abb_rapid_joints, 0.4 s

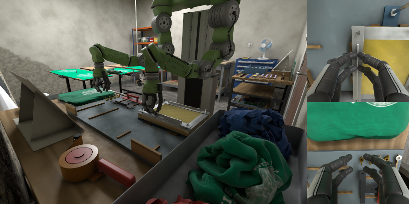R joints 32 -12 68 53 126 139 -86, 441 -422 95, 0 0 -100, -100 -1 0, 25, tips 18 -21 147, 18 21 147, -18 21 147, -18 -21 147. L joints -19 -8 52 68 120 148 139, 475 65 83, 0 1 -100, -100 0 0, 0, tips 18 6 146, 18 -8 146, -18 -7 146, -18 6 146. Torso joints 748. Base. Camera 960 490 356, -71 -62 -33, -65 76 -1
T_ROB_R: MoveAbsJ [31.9,-12.3,67.6,53.3,126.4,139.5,-86.1], vmax, fine, tool0;
T_ROB_R: g_MoveTo 25.4;
T_ROB_R: Set_thumb [18.4,-20.7,146.8];
T_ROB_R: Set_index [18.4,20.7,146.6];
T_ROB_R: Set_middle [-18.4,21.0,146.8];
T_ROB_R: Set_ring [-18.4,-21.0,146.8];
T_ROB_L: MoveAbsJ [-18.8,-8.1,52.4,67.9,119.8,147.6,138.6], vmax, fine, tool0;
T_ROB_L: g_MoveTo 0.0;
T_ROB_L: Set_thumb [18.4,5.8,145.9];
T_ROB_L: Set_index [18.4,-7.7,146.1];
T_ROB_L: Set_middle [-18.4,-7.4,145.5];
T_ROB_L: Set_ring [-18.4,6.3,145.8];
Set_torso [748.4];
Set_base [0.0,0.0,0.0];

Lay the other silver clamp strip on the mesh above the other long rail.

T_ROB_R: g_MoveTo 25.5;
T_ROB_R: Set_thumb [18.4,-20.9,146.8];
T_ROB_R: Set_index [18.4,21.4,146.9];
T_ROB_R: Set_middle [-18.4,21.1,147.1];
T_ROB_R: Set_ring [-18.4,-21.2,147.1];
T_ROB_L: MoveAbsJ [-18.7,-7.3,50.5,68.3,121.0,146.1,139.8], vmax, fine, tool0;
T_ROB_L: g_MoveTo 1.5;
T_ROB_L: Set_thumb [18.4,8.4,146.3];
T_ROB_L: Set_index [18.4,-9.7,146.5];
T_ROB_L: Set_middle [-18.4,-9.7,146.1];
T_ROB_L: Set_ring [-18.4,8.6,146.3];
Set_base [0.1,-0.1,0.0];
